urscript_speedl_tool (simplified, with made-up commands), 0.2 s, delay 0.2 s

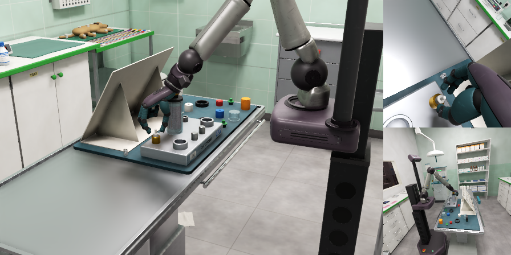R -111 533 1316, 1 100 -4, -99 0 -11, 27, tips 15 26 124, 24 68 126, 6 68 125, -10 41 64, -22 40 57. Base. Camera 635, 0 37 93, 100 0 0

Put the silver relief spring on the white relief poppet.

speedl(in_tool([-0.007, 0.180, 0.072, 0.01, -0.06, 0.00]), a=5)
rq_move(183)
set_thumb([0.000, 0.000, 0.000])
set_index([0.000, 0.000, 0.000])
set_middle([0.000, 0.000, 0.000])
set_ring([0.000, -0.005, 0.006])
set_little([0.000, 0.000, 0.000])
set_base([0.000, 0.000, 0.00])
